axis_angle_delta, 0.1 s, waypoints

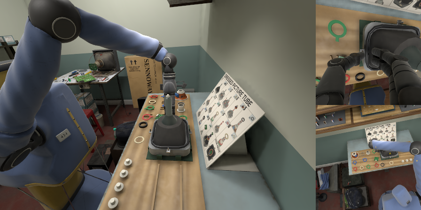R 702 112 106, 1 -26 -97, 3 -97 26, 18, tips 0 -21 177, 15 18 177, -15 19 176. Base. Camera 778 -560 522, -18 86 -48, 98 16 -8

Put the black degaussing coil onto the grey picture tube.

position: 0.0 0.0 2.0; rotation: 0.53 -0.74 -0.42 0.1; gripper: 3.1; thumb: 0.0 -0.2 0.0; index: 0.0 0.9 0.2; middle: 0.0 1.3 0.3
base: 0.0 0.0 0.0
